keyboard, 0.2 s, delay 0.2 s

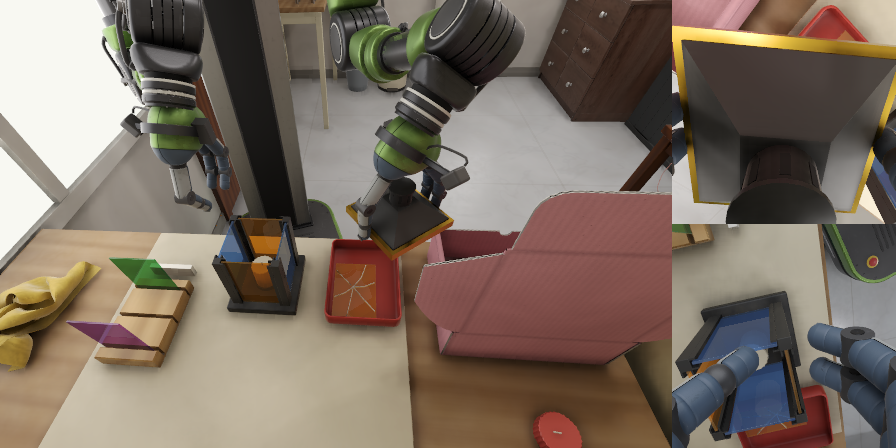R -213 339 384, 2 100 8, 19 -8 98, 30, tips 0 -24 145, 12 23 147, -12 23 146. L 78 351 337, 0 100 1, -85 1 -53, 107, tips 0 62 146, 12 -63 147, -12 -63 147. Base. Camera 547, -3 74 67, 100 4 0

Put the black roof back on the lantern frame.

R> a40 r15 w2 k2 e4 L> a46 f1 s1 e7 x15
